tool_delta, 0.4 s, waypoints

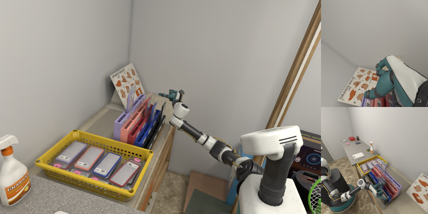R 106 535 1278, -78 2 62, 62 -7 78, 62, tips 15 -3 124, 21 42 63, 4 105 125, -10 38 59, -21 38 54. Base. Camera 1650, 6 45 89, 99 -13 0

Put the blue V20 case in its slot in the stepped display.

R602509496500501500499t500500500i500501500m500500500r500500500l501500500 B500500500
